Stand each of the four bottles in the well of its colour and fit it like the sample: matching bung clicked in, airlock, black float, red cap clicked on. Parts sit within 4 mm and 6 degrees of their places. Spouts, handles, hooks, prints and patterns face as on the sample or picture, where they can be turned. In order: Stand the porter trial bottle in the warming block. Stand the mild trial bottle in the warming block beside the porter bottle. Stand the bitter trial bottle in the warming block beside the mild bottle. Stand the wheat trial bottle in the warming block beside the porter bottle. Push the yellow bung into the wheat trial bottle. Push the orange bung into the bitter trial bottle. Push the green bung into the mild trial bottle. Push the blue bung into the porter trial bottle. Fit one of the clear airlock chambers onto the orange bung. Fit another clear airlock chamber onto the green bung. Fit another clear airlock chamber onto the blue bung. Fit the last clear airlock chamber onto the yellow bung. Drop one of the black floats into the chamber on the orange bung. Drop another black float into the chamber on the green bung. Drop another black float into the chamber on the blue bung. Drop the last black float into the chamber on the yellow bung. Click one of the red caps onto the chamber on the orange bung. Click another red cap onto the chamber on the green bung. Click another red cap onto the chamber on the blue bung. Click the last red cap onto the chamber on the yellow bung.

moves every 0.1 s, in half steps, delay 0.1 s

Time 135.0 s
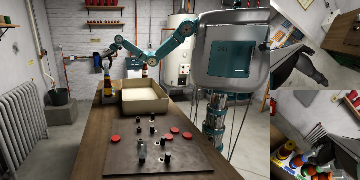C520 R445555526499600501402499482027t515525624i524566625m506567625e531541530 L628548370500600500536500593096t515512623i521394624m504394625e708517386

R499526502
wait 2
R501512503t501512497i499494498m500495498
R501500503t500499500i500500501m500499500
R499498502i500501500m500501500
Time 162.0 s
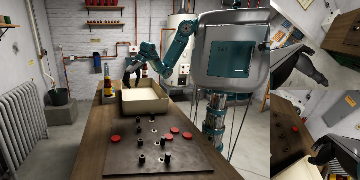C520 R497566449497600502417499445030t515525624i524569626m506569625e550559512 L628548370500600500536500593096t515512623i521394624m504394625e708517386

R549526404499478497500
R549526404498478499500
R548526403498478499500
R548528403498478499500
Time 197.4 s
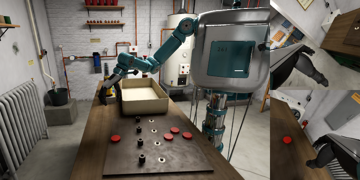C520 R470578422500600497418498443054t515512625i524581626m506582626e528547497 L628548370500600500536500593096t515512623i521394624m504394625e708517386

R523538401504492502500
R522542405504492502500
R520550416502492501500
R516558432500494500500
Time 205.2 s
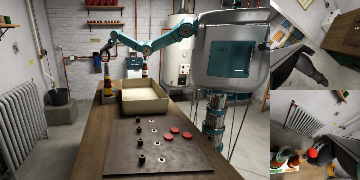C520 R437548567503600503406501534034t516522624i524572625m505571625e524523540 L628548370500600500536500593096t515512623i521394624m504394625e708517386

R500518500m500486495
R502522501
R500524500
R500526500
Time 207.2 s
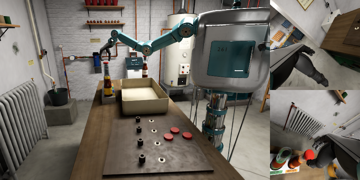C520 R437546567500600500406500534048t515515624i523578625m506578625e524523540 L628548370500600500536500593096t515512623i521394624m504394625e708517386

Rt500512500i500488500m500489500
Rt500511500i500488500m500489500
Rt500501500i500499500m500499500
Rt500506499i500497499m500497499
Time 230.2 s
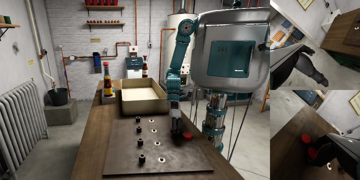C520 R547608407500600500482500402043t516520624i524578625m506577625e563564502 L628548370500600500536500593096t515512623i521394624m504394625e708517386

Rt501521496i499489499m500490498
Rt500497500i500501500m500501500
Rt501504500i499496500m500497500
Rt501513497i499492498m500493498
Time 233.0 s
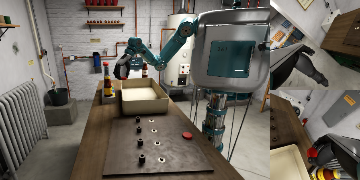C520 R479558476501600499419500442035t515524624i524574625m506573625e543548532 L628548370500600500536500593096t515512623i521394624m504394625e708517386

R441456584502524501500
R443456585502524501500
R445456586502524501500
R445456586500522500500
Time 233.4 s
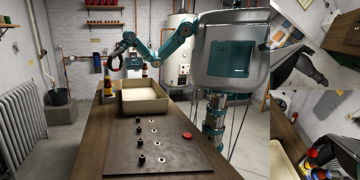C520 R467549493500600500410500457035t515524624i524574625m506573625e537543534 L628548370500600500536500593096t515512623i521394624m504394625e708517386

R445456586500522500500
R445462586502520501500
R445470586502520501500t501521494m501491497
R447488583502518501500
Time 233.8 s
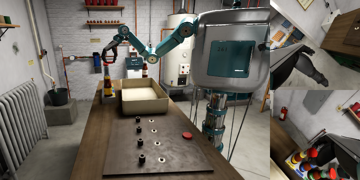C520 R455540511501600499404500472035t515524624i524574625m506573625e531535536 L628548370500600500536500593096t515512623i521394624m504394625e708517386

R451510574502516501500
R470530547
R488538518
R498530504
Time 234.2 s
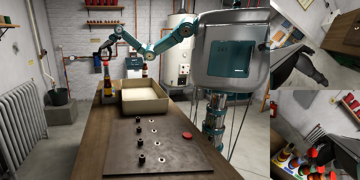C520 R445540526501600499402500482035t514524624i524574625m507574625e528531537 L628548371500600500536500593096t515512623i521394624m504394625e708517386

hold
hold
hold
hold
hold
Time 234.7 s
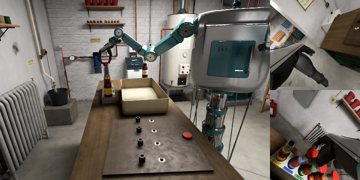C520 R445544526500600500402500482035t514524624i524574625m507574625e529533537 L628548370500600500536500593096t515512623i521394624m504394625e708517386

hold
R503516499t503525492i498486497m499488496
R504532500t503527492i498485497m499487496
R503530499
R501520498
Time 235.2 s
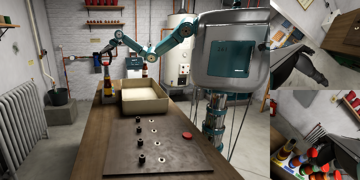C520 R446548526500600500402500482035t514524624i524574625m506573625e531534537 L628548370500600500536500593096t515512623i521394624m504394625e708517386

R500512500t504527491
R500512500
R500512500
R500512500
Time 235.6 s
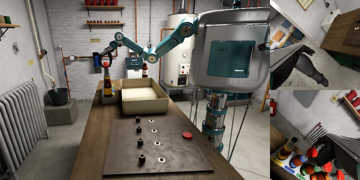C520 R446551526500600500402500482034t515524624i524574625m506573625e532536537 L628548370500600500536500593096t515512623i521394624m504394625e708517386

R500512500
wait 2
R502504501t501514497i499492499m500494499
R500500500t499500500i500499500m500499500
R500498500t500499500i500501500m500501500
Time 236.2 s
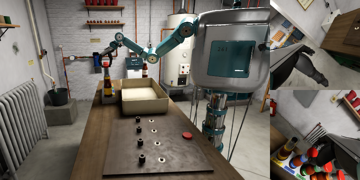C520 R446551526499600500402499482034t515524624i524574625m506573625e532536537 L628548370500600500536500593096t515512623i521394624m504394625e708517386

R500498500t500499500i500502500m500501500
R502496501t500499500i500503500m500502500
R500492500t500498500i500503500m500502500
R498480499t500494500i500504500m500505500
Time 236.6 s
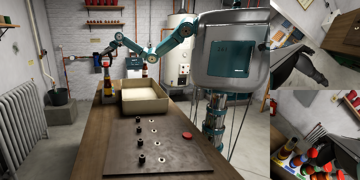C520 R446551526500600500402500482039t515521624i524576625m506576625e532536537 L628548370500600500536500593096t515512623i521394624m504394625e708517386

R496470500i500502500m500503500
R498478499i500499500m500501500
R500492500i500499500m500499500
hold
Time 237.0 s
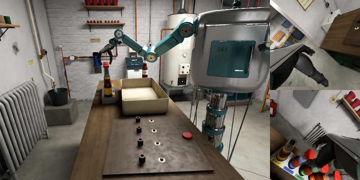C520 R445546526500600500402500482048t515516624i524579625m506579625e530534537 L628548370500600500536500593096t515512623i521394624m504394625e708517386

Rt500503500i500497500m500497500
Rt500509500i500492500m500492500
Rt500512500i500488500m500488500
Rt500511500i500488500m500488500
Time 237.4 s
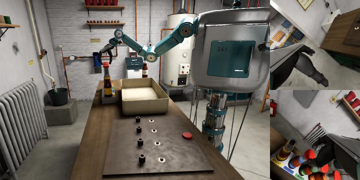C520 R445546526500600500402500482037t515521624i524573626m506573625e530534537 L628548370500600500536500593096t515512623i521394624m504394625e708517386

Rt500501500i500498500m500499500
Rt501510497i499494498m500495498
Rt500503500i500497500m500496500
hold
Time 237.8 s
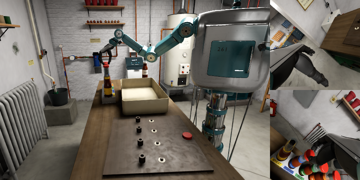C520 R445546526500600500402500482019t515531623i523564625m506565624e530534537 L628548370500600500536500593096t515512623i521394624m504394625e708517386

Rt500498501i500501501m500501501
Rt501509497i499495498m500495498
R500502500t500501500i500499500m500499500
R500508500t500504499i500497499m500497499
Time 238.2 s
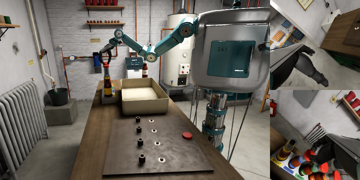C520 R445546526500600500402500482011t516535623i523561625m506561624e530534537 L628548370500600500536500593096t515512623i521394624m504394625e708517386

R500516500t501509498i499495499m500496499
R500522500t500497501i500502500m500502500
R500522500m500503501
R502530501i501506502
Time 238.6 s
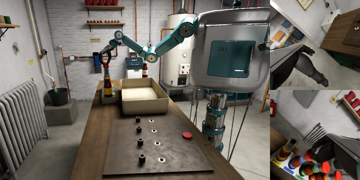C520 R445548526499600500402499482004t516539622i523558624m506559624e531535537 L628548370500600500536500593096t515512623i521394624m504394625e708517386

R500536500t499490503i501506502m501504502
R499536502t499488503i502507502
R499536502t498487504i502508503m501505503
Rt498485504i502509503
Rt498484504i502509503m500506503
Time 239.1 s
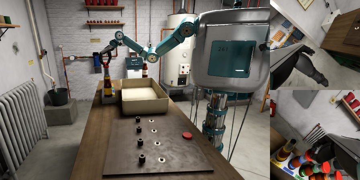C520 R445548526498600500402498482006t516539622i523559624m506560624e531535537 L629548370500600500536500593096t515512623i521394624m504394625e708517386

Rt498483504i502510503
Rt498482504m500506503
Rt499481503i502510502m501506502
Rt499480503
R503528504t499478503i502510502m501506502
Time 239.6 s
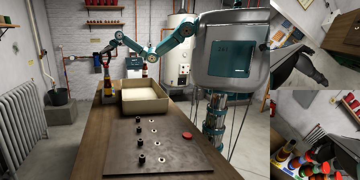C520 R445548525498600500402498482008t515537623i524560625m506561625e531535537 L629549370500600500536500593096t515512623i521394624m504394625e708517386

R503510504t499478503i502510502
R503496504t499481503i500502500
R501486503t500501500i498493499m500499500
R503472495t501506499i499495499m499499499
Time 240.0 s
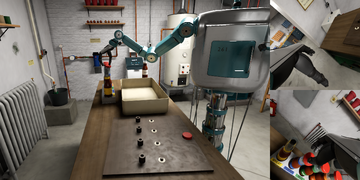C520 R445548526500600500402500482034t514519626i525570627m507566627e530534537 L628548370500600500536500593096t515512623i521394624m504394625e708517386

R509462482500498500500t501502499i499504500m499505499
R521466461500494500500t500491499i500514499m500514499
R534482432500488500500t500488499i500516499m500515499
R547502412500484500500
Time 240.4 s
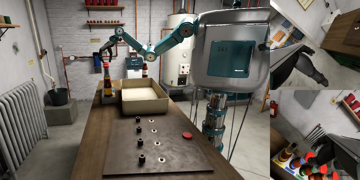C520 R447541522500600500402500481035t515520625i524571626m506571626e529533537 L628548370500600500536500593096t515512623i521394624m504394625e708517386

R552516403500482500500i500505500m500505500
R553526401500480500500
R551532400498478499500
R550534402498478499500e517522489
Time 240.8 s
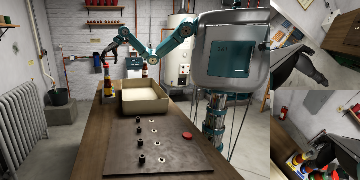C520 R458543503499600501405500468054t515512624i524582625m506581625e533539534 L628548370500600500536500593096t515512623i521394624m504394625e708517386

R550536402498478499500
R554536404498476499500
R556534405498476499500
R557534406498476499500
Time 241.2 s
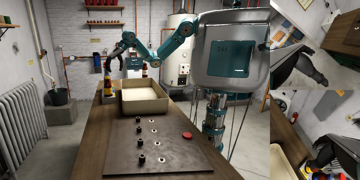C520 R469551482500600500412500453055t515512624i524582625m506581625e536544531 L628548371500600500536500593096t515512623i521394624m504394625e708517386

R559534407501476498500
R562536411501474498500
R565536412498474499500
R569534414498474499500
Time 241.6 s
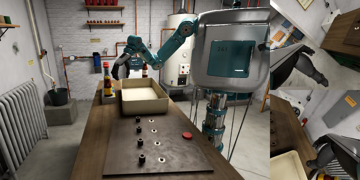C520 R482558463500600501421501438055t515512624i524582625m506581625e537547527 L628548370500600500536500593096t515512623i521394624m504394625e708517386

R570534415498474499500
R573534419498474499500
R577536421498476499500
R579534424498476499500
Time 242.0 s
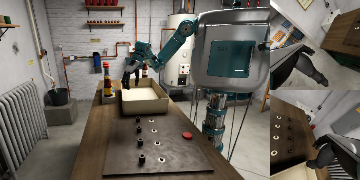C520 R497565445500600501434501425055t515512624i524582625m506581625e539550522 L628548370500600500536500593096t515512623i521394624m504394625e708517386

R581534425500476500500
R582534428500474500500
R584536432498476499500
R586534433498476499500
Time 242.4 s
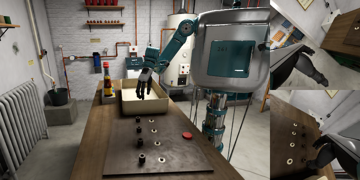C520 R514573430500600501449501414055t515512624i524582625m506581625e541554514 L628548370500600500536500593096t515512623i521394624m504394625e708517386

R588534434498476499500
R590534435500478500500
R589534436500480500500
R589536436498480499500
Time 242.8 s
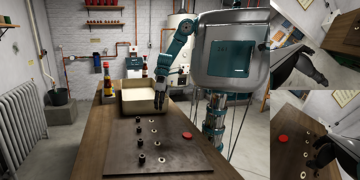C520 R533580416500600501464500407055t515512624i524582625m506581625e546558505 L628548370500600500536500593096t515512623i521394624m504394625e708517386

R587540435498480499500
R582544440500482500500
R577550446500484500500
R558552459498488499500
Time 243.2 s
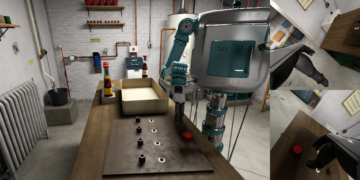C520 R551588403500600501477501403055t515512624i524582625m506581625e553561495 L628548370500600500536500593096t515512623i521394624m504394625e708517386

R530550478498494499500
R510538494
R502522501
hold
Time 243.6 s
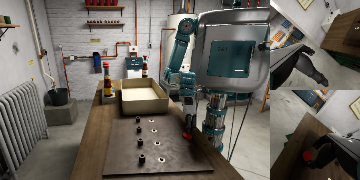C520 R559598397500600500483500402055t515512624i524582625m506581625e558563492 L628548370500600500536500593096t515512623i521394624m504394625e708517386

hold
hold
hold
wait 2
R498518499t500502500
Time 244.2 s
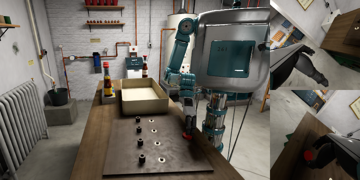C520 R559599397500600500482500402055t515512624i524582625m506581625e558563492 L628548370500600500536500593096t515512623i521394624m504394625e708517386

R498536499t501508500i499497500m500497500
R500542500t500503500i500498500m500498500
R500534500t500505500i500497500m500498500
R500520500t501512499i500493500m500494499
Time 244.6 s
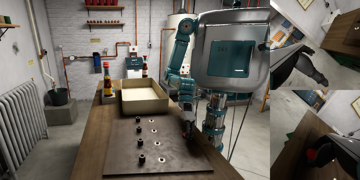C520 R559606397500600500482500402048t515517624i524580625m506580625e558563493 L628548370500600500536500593096t515512623i521394624m504394625e708517386

Rt500502500i500499500m500499500
Rt500496500i500501500m500499500
Rt499497501i500499500m500498501
Rt500498500i500499500m500496500
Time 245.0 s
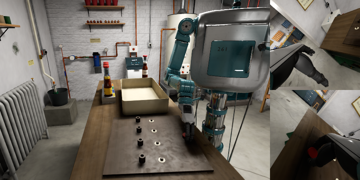C520 R559608397500600500482500402044t515519624i524578625m506577625e559563493 L628548370500600500536500593096t515512623i521394624m504394625e708517386

Ri500499500m500495500
Ri500501500m500495500
Rm500495500
Rm500495500
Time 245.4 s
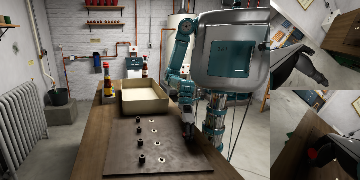C520 R559608397500600500482500402041t515518624i524577625m506572625e559563493 L628548370500600500536500593096t515512623i521394624m504394625e708517386

Rt500505500i500497500m500499500
Rt501515498i499493499m500496498
Rt501523495i499489498m500492496
Ri499491498m499489496
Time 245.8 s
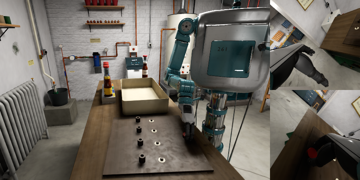C520 R559607397500600500482500402036t516521624i523573625m506571626e559563493 L628548370500600500536500593096t515512623i521394624m504394625e708517386

R499498502t501521495i499490498m499486496
R495488504
R487476511m500487496
R465466527500506500500
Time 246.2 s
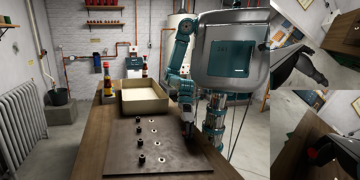C520 R558606397500600500482500402035t516521624i523572625m506570625e558563493 L628548370500600500536500593096t515512623i521394624m504394625e708517386

R445458543500512500500
R429452555500518500500
R422452560500520500500
R419452563502522501500
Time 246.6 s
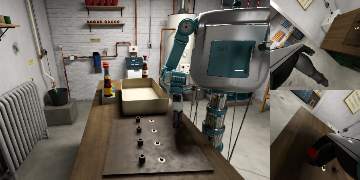C520 R546597407500600500473500404035t516521624i523572625m506570625e553561500 L628548370500600500536500593096t515512623i521394624m504394625e708517386

R418454565502522501500
R418454565500524500500
R418454565500524500500
R417454566500526500500
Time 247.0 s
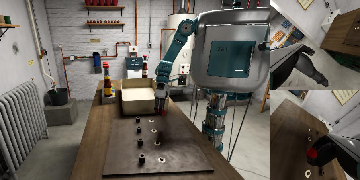C520 R529587420500600499457499410035t516521624i523572625m506570625e547558511 L628548370500600500536500593096t515512623i521394624m504394625e708517386

R418454567502526501500
R420454568503526499500
R422454569500528500500
R424454570500528500500
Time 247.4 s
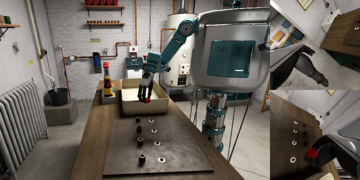C520 R511577434501600500441500419035t516521624i523572625m506570625e542553520 L628548370500600500536500593096t515512623i521394624m504394625e708517386

R424454573502528501500e491486525
R424454573502528501500
R426454574502528501500
R429454578502528501500
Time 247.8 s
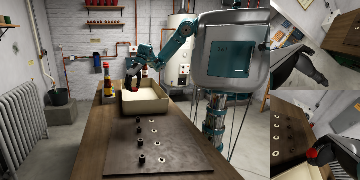C520 R495567449500600500426500433035t516521624i523572625m506570625e540549526 L628548370500600500536500593096t515512623i521394624m504394625e708517386

R431454578500528500500
R432454579500528500500t500521495
R431454581502526501500
R433456582502526501500
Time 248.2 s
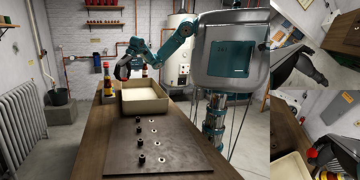C520 R481557466501600499414500449035t515521624i523572625m506570625e538546530 L628548370500600500536500593096t515512623i521394624m504394625e708517386

R435454583502526501500
R435454583502524501500
R435454583502524501500
R437458584500522500500
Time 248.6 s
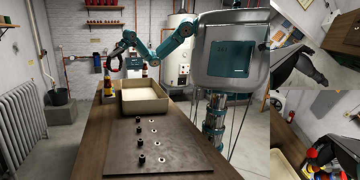C520 R466548483500600500406500465035t515521624i523572625m506570625e533541532 L628548370500600500536500593096t515512623i521394624m504394625e708517386

R437460584500522500500
R438470582502520501500
R441484575502516501500
R461508552502510501500
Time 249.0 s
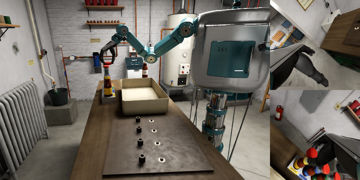C520 R453540501501600499402501480035t515521624i523572625m506570625e528535533 L628548370500600500536500593096t515512623i521394624m504394625e708517386

R481528526
R494526508
R498512499
R501504498
